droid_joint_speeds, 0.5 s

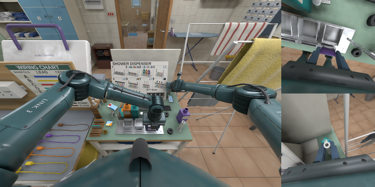R joints 76 30 -105 62 -147 38 -100, 715 -254 76, 76 -10 -64, -14 -99 0, 16. L joints 84 1 -111 91 84 -70 93, 362 -65 53, -1 1 -100, 0 -100 -1, 49. Torso joints 452. Base. Head 0 44. Camera 112 0 565, 72 0 -69, 0 -100 0

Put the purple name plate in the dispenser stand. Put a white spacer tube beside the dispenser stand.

[0.00, 0.00, 0.00, 0.00, 0.00, 0.00, 0.00, 0.89, -0.07, -0.02, -0.04, -0.05, -0.05, 0.04, -0.01, 0.58, 0.000, 0.000, 0.000, 0.000, 0.00, 0.00]
